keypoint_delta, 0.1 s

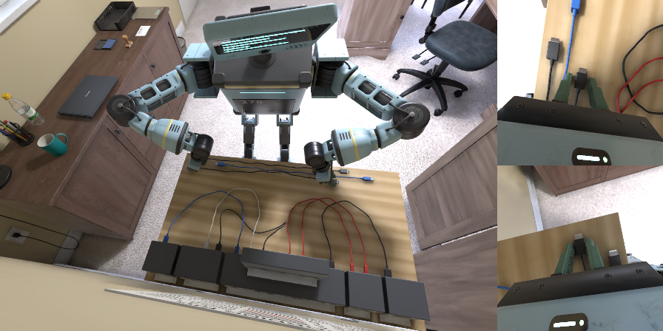R -342 914 540, -50 86 8, 16 0 99, 25. L 281 916 442, 49 86 -10, -21 0 -98, 31. Base. Camera 932, -7 86 50, 100 8 0

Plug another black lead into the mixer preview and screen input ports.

R500500500504500524496500475 L500500500506500530494500470 B500500500
